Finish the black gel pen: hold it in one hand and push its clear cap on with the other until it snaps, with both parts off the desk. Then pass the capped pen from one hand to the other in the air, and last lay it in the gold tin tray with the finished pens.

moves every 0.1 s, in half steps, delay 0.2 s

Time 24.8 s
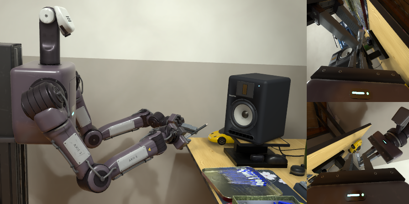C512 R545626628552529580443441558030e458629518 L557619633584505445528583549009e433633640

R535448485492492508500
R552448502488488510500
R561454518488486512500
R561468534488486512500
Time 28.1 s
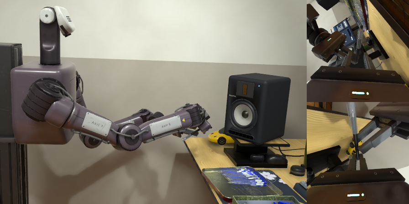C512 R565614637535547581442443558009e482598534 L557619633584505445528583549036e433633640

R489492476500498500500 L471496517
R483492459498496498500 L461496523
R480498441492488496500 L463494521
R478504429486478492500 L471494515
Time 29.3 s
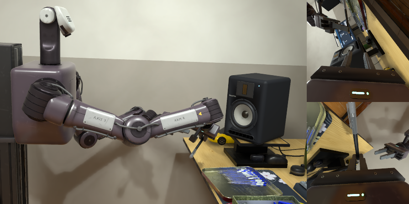C512 R560620604508569572411472536009e491586520 L547618639584505445528583549036e427634643

R511504462488488492500
R501508468488486494500e499434536
R489512476488484496500e500476512
R491516470486482496500e502500490
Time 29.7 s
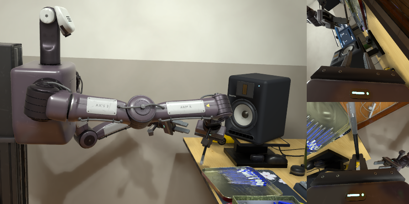C512 R563623593501577563404483522009e493570524 L547618639584505445528583549036e427634643

R500516454484476493500e503530476
R502520448480472493500e501532478
R504524434476466493500e503526484
R509528426474462489500e502518490
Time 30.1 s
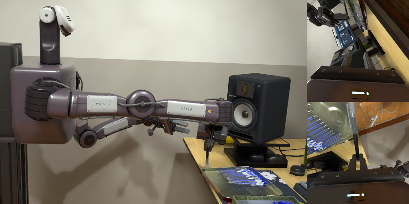C512 R563625588499583556401491511009e493568524 L547618639583505445528583549036e427634643

R517532427474466487500e498524496
R522538431478474489500e496538502
R522540445486482492500e494540502
R517538461e494536502
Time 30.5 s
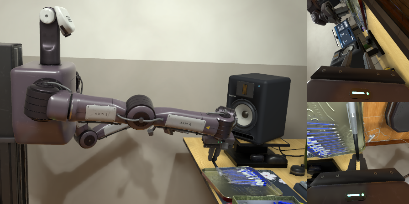C512 R566632573492592539401498486009e493573521 L547618639583505445528583549036e427634643

R511528476498498496500e494528502
R502516488e496520504
R496506496e500510506
Re500502502
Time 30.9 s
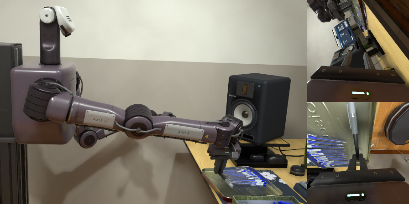C512 R571641565492594533403500477009e492582522 L547618639583505445528583549036e427634643

R494498498500500500500
hold
hold
hold
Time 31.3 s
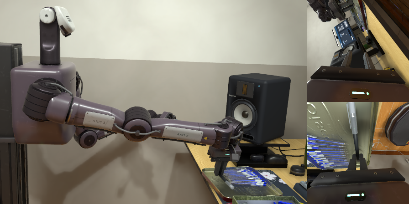C512 R571641565492594532403500477009e492582522 L547618639583505445528583549036e427634643

hold
R492496498
hold
hold
hold
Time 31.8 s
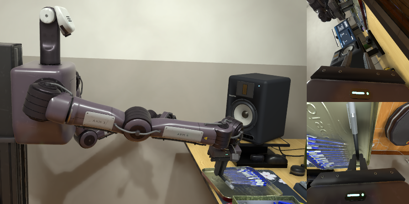C512 R571641565493594532403500477009e492582522 L547618639583505445528583549036e427634643

R492502498e498508504
R492508498e494518506
R492516500e494516504
R492520500498500500500e496512506
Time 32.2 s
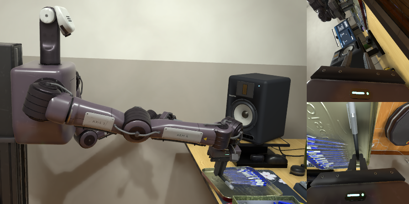C512 R570642565492594532403500477009e491583522 L547618639583505445528583549036e427634643

R492518498
R494510498
hold
R494500498
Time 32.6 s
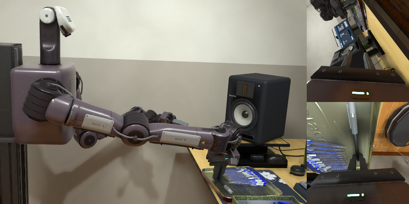C512 R570646565492595532403500477009e490587523 L547618639583505445528583549036e427634643

hold
hold
R494498498500500500511
hold
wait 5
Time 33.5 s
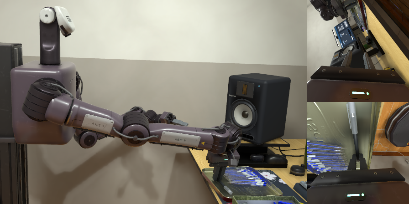C512 R570647565492595531403500477009e490587523 L547618639583505445528583549036e427634643

hold
R494496496
R494490496
R496484496
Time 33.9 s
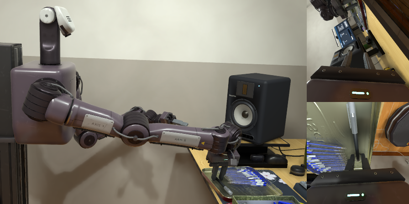C512 R570646565492595531403500477020e490587523 L547618639583505445528583549036e427634643

R496486496e494512510
Re485530519
Re483530519
Re487518518
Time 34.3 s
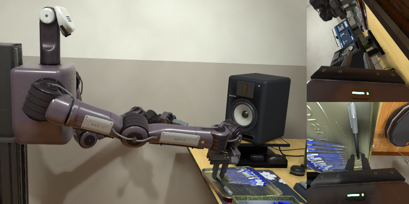C512 R570644564492595531403500477020e489588524 L547618639583505445528583549036e427634643

Re490512514
hold
Re496502510
hold
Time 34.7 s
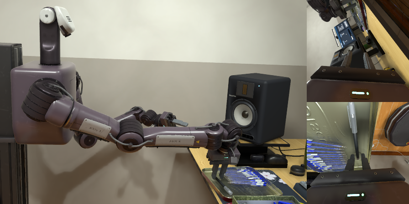C512 R570644564492595532403500477020e486595529 L547618639583505445528583549036e427634643

Re498494510
hold
Re504484506
R496488496500500498520
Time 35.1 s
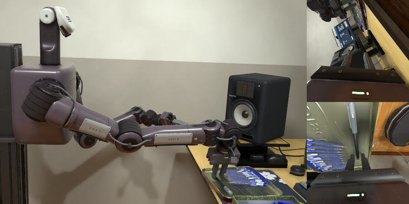C512 R570644565492594532403500477020e484596531 L547618639583505445528583549036e427635643

R494464494500500494500
R488444488500500488500
R481428485503500482500
R472430487503500478500
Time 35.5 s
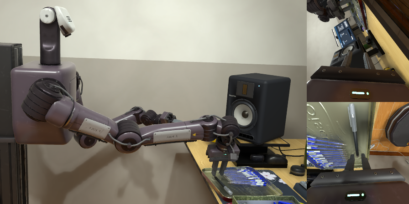C512 R569639564495595532403503477028e483597533 L547618639583505445528583549036e427634643

R472444489503500480500
R476460493502500486500e484524495
R486478496500500492500e494510494
R492492498e500502496
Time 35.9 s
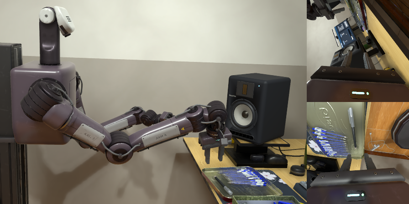C512 R564625561511593534405519477040e475609534 L547618639583505445528583549036e427635643

hold
hold
hold
hold
hold
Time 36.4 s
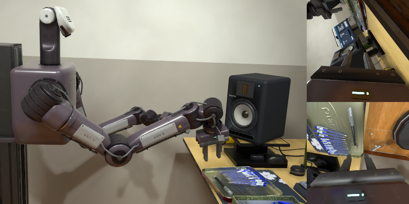C512 R563624561512594533405520477040e475609533 L547618639583505445528583549036e427635643

R500500496
R502500496
hold
hold
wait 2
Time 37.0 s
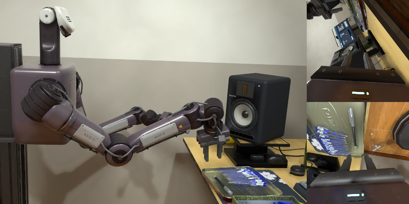C512 R563624561512593533405520477040e475609533 L547618639583505445528583549036e427635643

hold
hold
hold
hold
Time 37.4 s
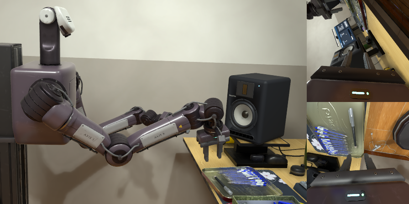C512 R563624561512594533405520477040e475609533 L547618639583505445528583549036e427635643

hold
hold
hold
hold
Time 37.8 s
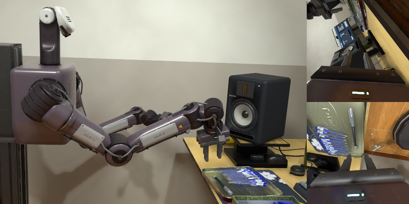C512 R563624561512594533405520477040e475609533 L547618639583505445528583549036e427635643

done
